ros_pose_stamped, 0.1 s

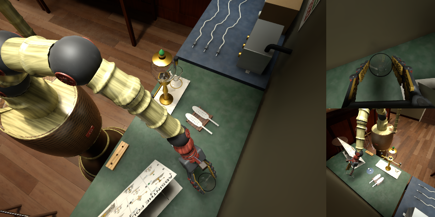R 810 -1 978, 58 -28 -76, -43 -90 1, 73. Base. Camera 727 -133 1862, -23 39 -89, 92 40 -6
pose: {position: {x: 0.8097, y: -0.0008, z: 0.9779}, orientation: {x: 0.917, y: -0.205, z: 0.334, w: 0.079}}
gripper: {position: 0.0732}
base: {forward: 0.0000, left: 0.0000, turn_left: 0.000}

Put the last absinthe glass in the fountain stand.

pose: {position: {x: 0.8097, y: -0.0006, z: 0.9879}, orientation: {x: 0.917, y: -0.205, z: 0.334, w: 0.078}}
gripper: {position: 0.0640}
